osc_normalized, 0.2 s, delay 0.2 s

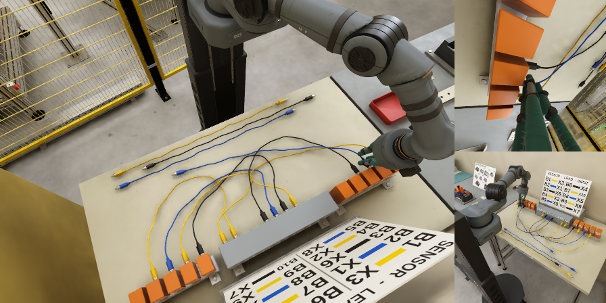R 603 205 932, -28 13 -95, -48 -88 2, 19. Base. Camera 729 -321 1683, -42 17 -89, 44 90 -4

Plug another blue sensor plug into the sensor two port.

[0.000, 0.000, 0.000, -0.004, 0.001, 0.001, 0.86, 0.000, 0.000, 0.000]
